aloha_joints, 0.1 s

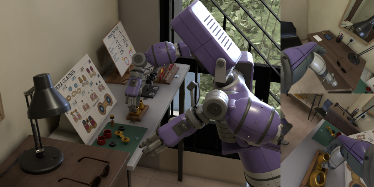R joints 117 72 -105 81 130 -65 -81, 482 -362 55, 0 0 -100, 24 97 0, 34, tips 16 22 125, 24 72 125, 7 72 126, -10 41 66. L joints 102 138 -38 134 121 -61 81, 296 363 382, 48 -57 -67, -62 -76 20, 96, tips 15 12 123, 21 -106 124, 4 -106 125, -13 -107 122. Torso joints 419. Base. Camera 162 1536 1169, 14 -87 -48, -99 -14 -2
[1.779, 2.402, -0.669, 2.339, 2.117, -1.062, 1.407, 1.00, 0.015, 0.012, 0.123, 0.021, -0.106, 0.124, 0.004, -0.106, 0.125, -0.013, -0.107, 0.122, 2.046, 1.252, -1.839, 1.411, 2.276, -1.128, -1.413, 0.36, 0.016, 0.022, 0.125, 0.024, 0.072, 0.125, 0.007, 0.072, 0.126, -0.010, 0.041, 0.066, 0.419, 0.000, 0.000, 0.000]

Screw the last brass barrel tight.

[1.780, 2.402, -0.670, 2.338, 2.118, -1.063, 1.406, 1.00, 0.015, 0.012, 0.123, 0.021, -0.106, 0.124, 0.004, -0.106, 0.125, -0.013, -0.107, 0.122, 1.996, 1.071, -1.782, 1.165, 2.288, -1.480, -1.843, 0.36, 0.015, 0.022, 0.125, 0.023, 0.071, 0.125, 0.007, 0.072, 0.126, -0.010, 0.041, 0.065, 0.419, 0.000, 0.000, 0.000]
